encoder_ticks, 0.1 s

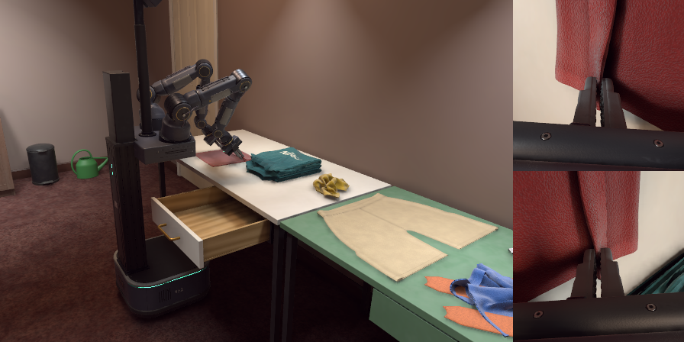R joints 1 69 8 121 -151 57 57, 471 -112 810, 65 -3 -76, 76 -2 65, 4. L joints -34 75 -31 120 6 -42 -72, 477 119 810, 64 -2 -77, -76 3 -64, 4. Torso joints 589. Base. Camera -679 -1948 1491, 53 78 -33, 83 -56 2
2058,2829,2143,3419,329,2692,2696,4,1660,2898,1701,3418,2121,1573,1224,4,589,0,0,2048

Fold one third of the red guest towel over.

2064,2851,2141,3428,299,2734,2718,2,1659,2923,1704,3426,2137,1526,1228,0,590,0,0,2048
